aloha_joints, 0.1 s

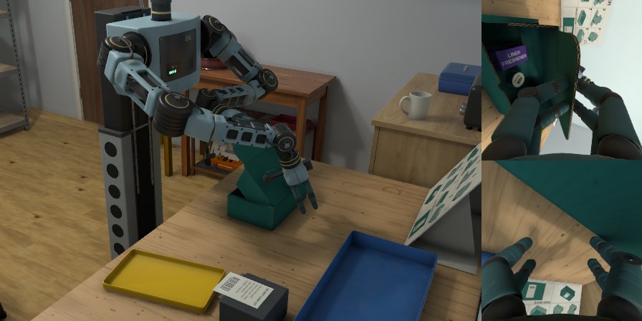R joints 68 21 -87 64 78 -53 -85, 600 -51 83, 24 33 -91, -62 78 12, 79, tips 18 -48 131, 19 47 132, -19 48 131, -19 -48 131. L joints 45 27 -99 131 -29 -94 -89, 396 -2 204, 92 -18 -35, 36 0 93, 0, tips 18 17 129, 19 3 129, -19 4 126, -19 18 130. Torso joints 724. Base. Camera 1059 -1290 798, -44 80 -42, 87 49 3
[0.782, 0.479, -1.724, 2.278, -0.510, -1.649, -1.556, 0.00, 0.018, 0.017, 0.129, 0.019, 0.003, 0.129, -0.019, 0.004, 0.126, -0.019, 0.018, 0.130, 1.179, 0.372, -1.517, 1.123, 1.357, -0.921, -1.476, 0.70, 0.018, -0.048, 0.131, 0.019, 0.047, 0.132, -0.019, 0.048, 0.131, -0.019, -0.048, 0.131, 0.724, 0.000, 0.000, 0.000]

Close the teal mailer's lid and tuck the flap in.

[0.783, 0.479, -1.725, 2.277, -0.510, -1.648, -1.559, 0.00, 0.018, 0.005, 0.125, 0.019, 0.022, 0.116, -0.019, 0.014, 0.120, -0.019, -0.001, 0.121, 1.177, 0.373, -1.518, 1.127, 1.354, -0.920, -1.473, 0.72, 0.018, -0.048, 0.131, 0.019, 0.048, 0.131, -0.019, 0.048, 0.131, -0.019, -0.048, 0.131, 0.724, 0.000, 0.000, 0.000]
